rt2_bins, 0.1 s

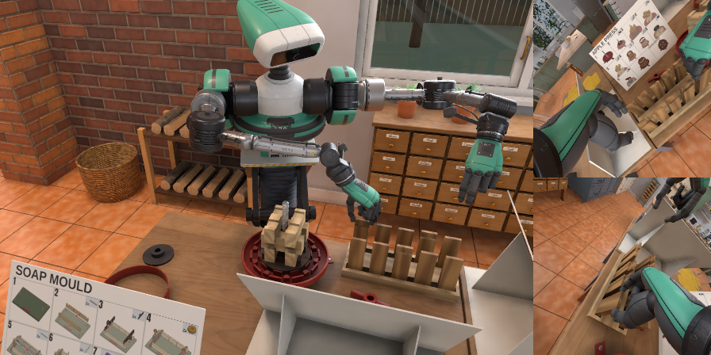R 441 210 929, 1 0 -100, 35 94 0, 20, tips 15 22 124, 16 72 125, 6 43 72, -10 40 64, -21 39 57. L 507 442 1051, 0 0 -100, -86 50 0, 36, tips 15 -22 125, 24 -72 126, 7 -73 126, -10 -40 66, -21 -39 60. Base. Camera 1321 -72 1598, -86 2 -51, 3 100 -2

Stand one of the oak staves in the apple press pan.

0 128 128 128 128 128 128 240 128 128 128 128 127 127 128 128 127 128 128 127 128 128 127 128 128 128 128 128 128 159 128 128 128 128 128 128 128 128 128 128 128 128 128 128 128 128 128 128
